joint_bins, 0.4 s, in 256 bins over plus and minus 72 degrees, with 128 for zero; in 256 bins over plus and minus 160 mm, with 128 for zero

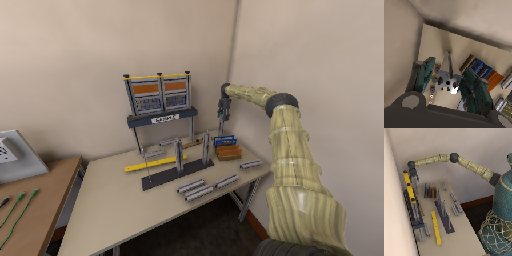R joints 119 54 42 49 118 84 -96, 830 -772 219, 0 0 -100, -99 12 0, 65. Torso joints 555. Base. Head -31 30. Camera 128 -51 678, 74 -44 -50, -51 -86 0

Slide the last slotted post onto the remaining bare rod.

128 128 128 128 128 128 128 62 128 128 128 128 128 128
